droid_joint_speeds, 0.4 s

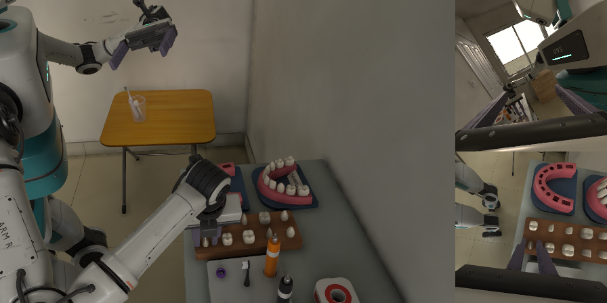R joints 13 61 -12 114 -101 91 -47, 394 -312 41, 8 31 -95, 97 -24 0, 28. L joints 44 38 -27 100 -41 87 -76, 355 66 330, -44 -90 -7, -84 44 -31, 128. Torso joints 345. Base. Camera 223 -821 690, 32 73 -60, 92 -38 2

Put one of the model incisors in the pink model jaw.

[0.00, 0.00, 0.00, 0.00, 0.00, 0.00, 0.00, 1.00, 0.00, 0.00, 0.00, 0.00, 0.00, 0.00, 0.00, 0.00, 0.000, 0.000, 0.000, 0.000]
